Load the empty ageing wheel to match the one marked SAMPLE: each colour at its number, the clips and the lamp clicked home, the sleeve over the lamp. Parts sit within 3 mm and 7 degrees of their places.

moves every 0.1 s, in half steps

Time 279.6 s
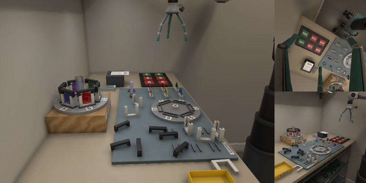C522 R552533554500600500501500400175t500404700i583548700m417548700e638466586

R502498498
B499504500
B497515500
B495530500
R505490485 B493543500
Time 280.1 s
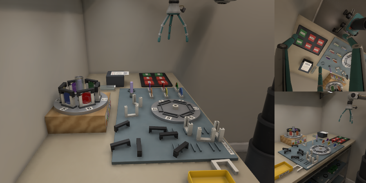C522 R554534548500600499501499400175t500404700i583548700m417548700e639466580

B491553499
B490558499
B490558500
B491552500
B492544500
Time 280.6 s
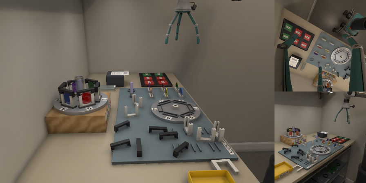C522 R560532514500600501501501400175t500404700i583548700m417548700e644466550

B494532500
B496519500
hold
hold
hold
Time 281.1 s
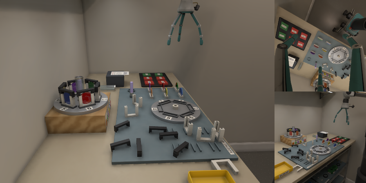C522 R561533509500600500501500400175t500404700i583548700m417548700e648465541

hold
hold
hold
hold
hold
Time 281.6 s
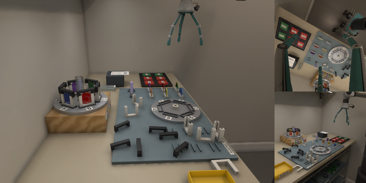C522 R561533509500600500501500400175t500404700i583548700m417548700e647466540

hold
hold
hold
R503502497
R503514497e502518502
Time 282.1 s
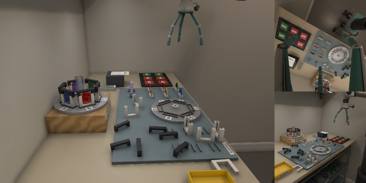C522 R561533509500600500501500400175t500404700i583548700m417548700e647466540

R503528497e502536502
R502546498e502556500
R502558498e502566500
R502572498e502568502
R502572498e502566502
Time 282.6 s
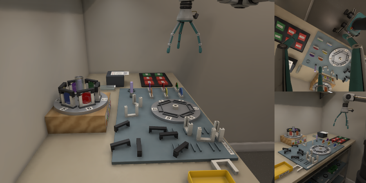C522 R561543509500600500501500400175t500404700i583548700m417548700e647476540

R502568498e502564502
R502564498e502564502
R503560497e502562502
R502558498e502560502
R502558498e500558502
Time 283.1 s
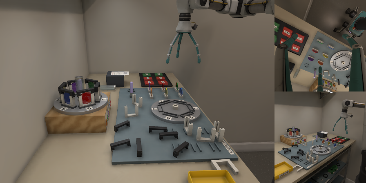C522 R561558509500600500501500400175t500404700i583548700m417548700e647489541

R502560498e500558502
R502558498e500556502
R503554497e502554502
R503544497e502550502
R503528497e502538502
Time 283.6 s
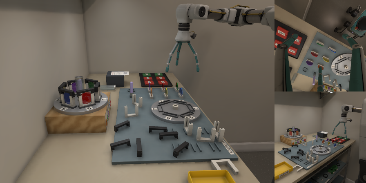C522 R561569509500600500501500400175t500404700i583548700m417548700e647500541

hold
hold
hold
hold
R489492486500506500500
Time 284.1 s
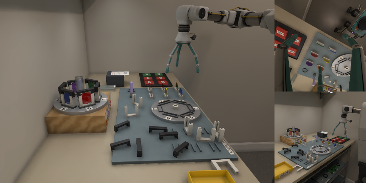C522 R561570509500600500501500400175t500404700i583548700m417548700e647503541

R473488473500512500500t500503500i498499500m502499500
R445492449500524500500t500508500i493496500m507496500
R420504428500534500500t500512500i490494500m510494500
R404514413500542500500t500511500i490494500m510494500
R396518405502544500500t500511500i491495500m509495500
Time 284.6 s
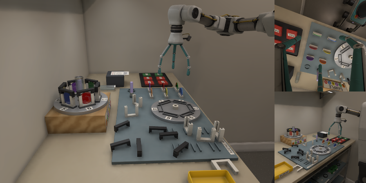C522 R547571497500600499481500402152t500418700i571541700m429541700e631513537

R394520403502546500500t500511500i490495500m510495500
R394520401500546502500t500511500i491495500m509495500e375556430
R394520401500548502500t500511500i491495500m509495500e383530428
R394520403500548502500t500511500i491494500m509494500e388522423
R394520403500546502500t500511500i491494500m509494500e394506421
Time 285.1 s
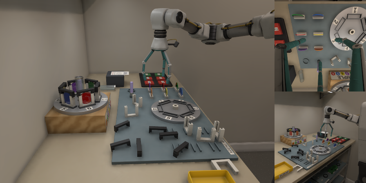C522 R525575479501600499450500413117t500436700i557533700m443533700e605524524

R394520403500546502500t500511500i490494500m510494500e397500417
R396518405502546502500t500511500i490495500m510495500e404498411
R404520411500542502500t500511500i490495500m510495500
R427528430501532504500t500502500i497499500m503499500
R453532453501522504500t500510499i488493499m512493499
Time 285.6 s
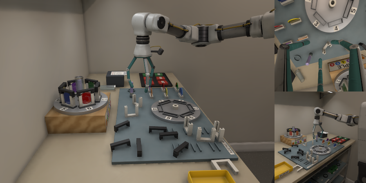C522 R506580463501600500429500429089t500450700i545526700m455526700e585524506

R478528476t500502500i498499500m502499500
Rt500504500i496497500m504497500
Ri501500500m499500500
hold
hold
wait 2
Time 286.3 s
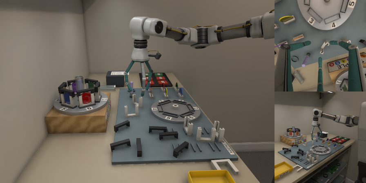C522 R503583460500600500426500433079t500454700i540523699m460523699e583526503

R503494497
R503494495
R503494495
hold
R503496497
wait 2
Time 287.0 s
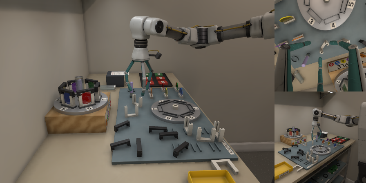C522 R503583460500600500426500433079t500454700i540523699m460523699e583526503

R503512497
R505526497500502500500
R505536497
R505534497t500503500i498499500m502499500
R503526497t500505500i496498500m504498500
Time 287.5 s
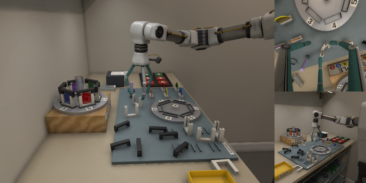C522 R504588460500600500425500434077t500455700i539522699m461522699e584528503

Rt500505500
Rt500505500i496498500m504498500
Rt500501500i499500500m501500500
Rt500510498i488493498m512493498
Rt500521495i474484493m527484493
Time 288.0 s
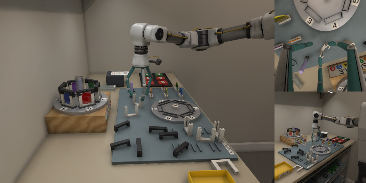C522 R504590460500600500425500434061t500465699i533518699m466518699e584529503

Rt500529492i463479488m537479488
Rt500492502i500504501m501504501
Ri501508502m498508502
Ri502510502m498510502
R504486499t500495501i499507501m501507501
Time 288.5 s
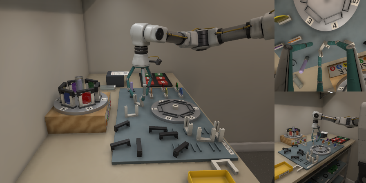C522 R504590460500600500425500434064t500463700i535518700m465518700e584529503

R504466499i498506500
R523452501500496500500m503504500
R554450502498488502500i497501499
R590460506497482505500i497499499m503499499
R617472510495476507500i497498499m503498499
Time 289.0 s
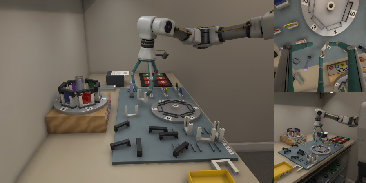C522 R512582460498600499430498429067t500462700i534523700m466523700e588527509

R632480511494474510500i497497500m503497499e597488595
R638484512494472510500i496497500m503497499e605482593
R640486511494470508500i496497500m504497499e611472590
R642486511491470506500i496497499
R633490509491472506500i496497499m504498499
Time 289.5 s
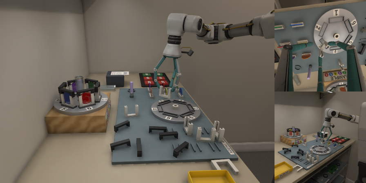C522 R539579462491599494445490417064t500462700i534519700m466520699e609524527

R619496508493474504500i495498499m504498499
R592508506495480503500m505498499
R560522503
R533526501
R514518499i494499500
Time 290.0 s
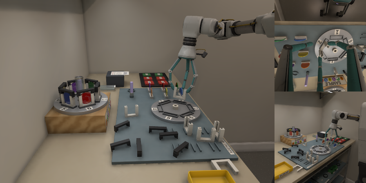C522 R554582463490599490455486412063t500462700i534519700m466518699e625519535

Ri494499499m505499500
Rm506499500
Ri494499499
hold
R502498498498500500500i494500499
R503502495493500504500m507500499
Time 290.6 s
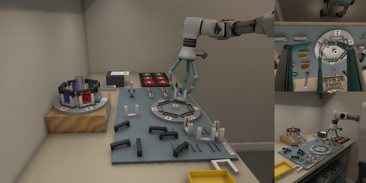C522 R554583463490599489455486412063t500462700i533518699m466519700e626519535

R503504495487500507500
R505508495485500507500i493500499
R503508497489500507500m507499499
R506510499
R508508498m508499499
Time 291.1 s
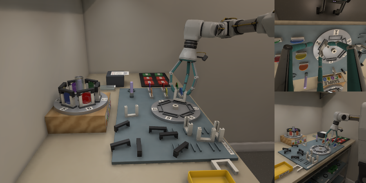C522 R554585462486597482455478413063t500462700i533519699m466519700e631517537

R507506496503500497500
R500502492508500492500
R493498487513500487500i492499499
R491498486517500484500
R491500488515500486500m509498498
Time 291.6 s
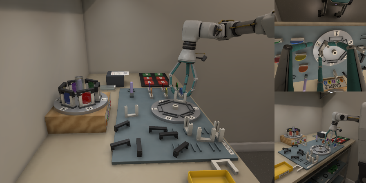C522 R554586461492599488454485412063t500462700i533519699m466519700e625520534

R494502491
hold
hold
Ri491498499
hold
Rm509499499
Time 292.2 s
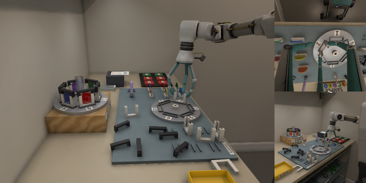C522 R553587461496600492454491412063t500462700i534519700m467519699e620523532

hold
Rt500494500i496501500m504502500
Rt500490500i501504500m499505500
R502498500i502505500m497505500
R502498502i503504500m496504500
R504498501i504503500m496502500
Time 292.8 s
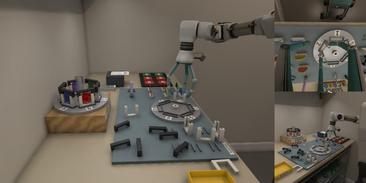C522 R553587461496600492454491412077t500453700i536524700m464524699e620523532

R504498501i505501500m495500500
Ri504500500
R502498502
Ri501499500
hold
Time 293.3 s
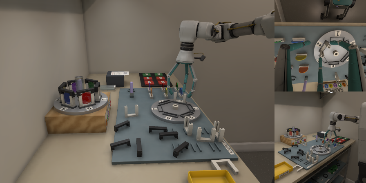C522 R554587462496600492454491412081t500453700i541524700m460524699e621522532

hold
hold
R503474497
R502452498
R497428495
R490422490500498498500i499500500m500499500
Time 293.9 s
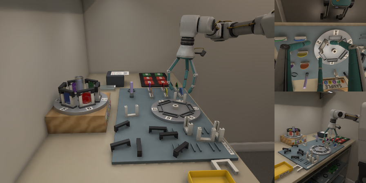C522 R553580462495600492454491412081t500453700i541524700m460524699e620521533

R462432478502488498500t500505499i494496499m506496499
R433452466503476497500t500501500i499499500m501499500
R405478454505466497500
R389498445506462499500e393522424
R382508441506460499500i501501500
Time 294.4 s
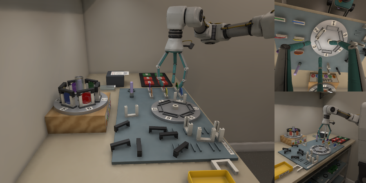C522 R537573455499600493471493405078t500454700i539522700m461522699e604523523

R379512437506458501500
R377514438506458501500
R377516438507458503500
R377516438507460503500
R378516440505460503500
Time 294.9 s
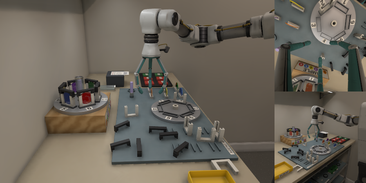C522 R512577443502600497500497400078t500454700i540523700m461522699e583525503

R382516441505460503500
R389516445505462503500
R417524457505470505500
R447530473
R475526487503490503500
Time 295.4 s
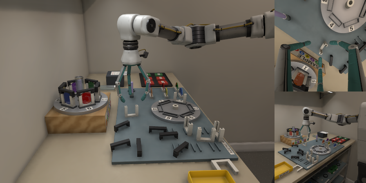C522 R493582435501600500521500402078t500454700i540523700m461522699e570523484

R491514496501496504500
hold
R502500498
hold
hold
hold
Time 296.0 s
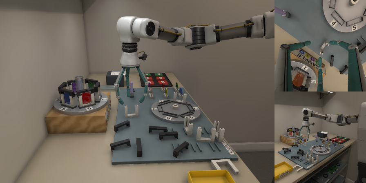C522 R492583435500600500522500402078t500454700i540523700m461522699e570524483

R503510497
R503524497
R503534497
R503534497t500503500i498499500m502499500
R503524497t500505500i496497500m504498500
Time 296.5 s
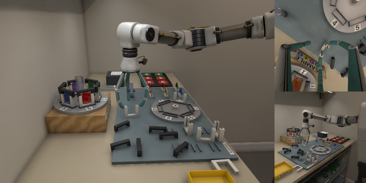C522 R493589435500600500522500402076t500455700i539523700m461522699e571526482

Rt500505500
Rt500505500i496497500m504498500
Ri496498499m504498499
Rt500515497i481489496m519489496
R502498500t500526493i467481490m533481490
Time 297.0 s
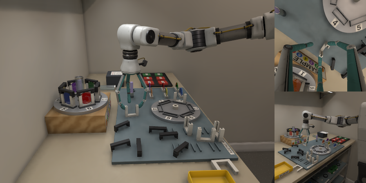C522 R493590435500600500522500402056t500469698i533515699m467516699e571527482

Rt500524493i467482490m533482490
Rt500488503i500507501m500507501
Ri501513502m498509502
Ri501515502m498511502
R503488497i499508501m501507501e498488500
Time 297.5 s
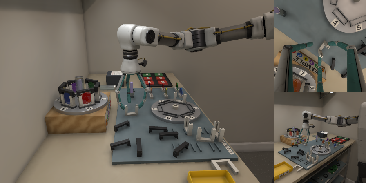C522 R493590435500600500522500402065t500463699i534521700m465519700e571527482

R503468497m502506500
R518454498498508500500i498502500m503504500
R546450496496520501500i498499499m503501500
R577460495494534501500m503499500
R605472495490546502500i497497499m503497500
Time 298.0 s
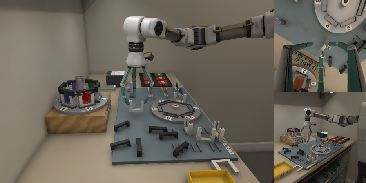C522 R500583434499600498510498401067t500463700i534523700m466524700e573525488

R622480495490552502500i497497499m504496499
R630486495488556503500i496497499m504496499
R632486495488556503500i496497500m504497499
R634488492488556503500i496497500m504497499e567518579
R625492492490554502500
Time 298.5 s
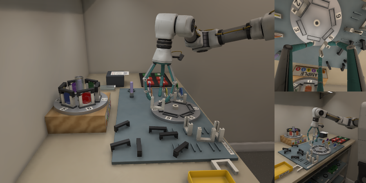C522 R525580432493599492472490404064t500463700i534519700m466519700e586531504

R609500492490548502500i495498499
R583512494492536502500m505499499
R552524494
R528524496i495499499
hold
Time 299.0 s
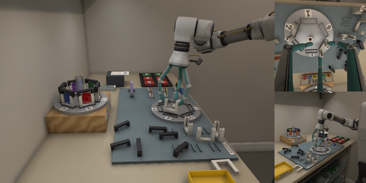C522 R538583431490599489455486412063t500463700i534518699m466519699e594534512

Ri494499500
Rm506499500
hold
hold
R502500500495500503500i493500499
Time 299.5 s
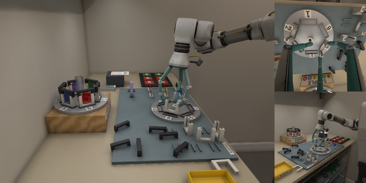C522 R538584431490599489454486412063t500463700i534518700m466519700e595535512

R502502502487500507500
R503502503482500510500m507499499
R503502503480500511500
R502506502485500507500
R502508500i493499498
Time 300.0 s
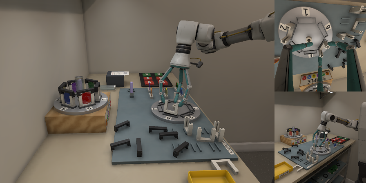C522 R538585431484596479456474414063t500463700i533519700m466519700e602535517

R504508499
R508506498500500500500m508499498
R505502497505500495500
R498500492510500490500i492499499
R493500487515500484500
